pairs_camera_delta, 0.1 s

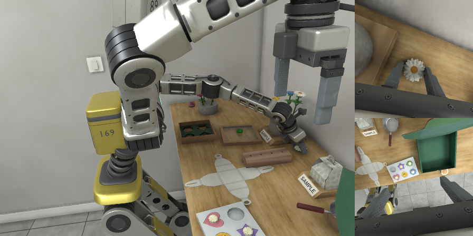R 202 -28 426, 9 90 43, 14 41 -90, 110. L 501 122 1049, 55 69 47, 25 40 -88, 45. Base. Camera 1418, -9 -90 -43

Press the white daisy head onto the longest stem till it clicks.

L: position x=-1 y=-14 z=-6 rotation rx=-0.1 ry=+0.0 rz=+0.0 grip=-2 | base forward=+0 left=+0 turn_left=+0.0
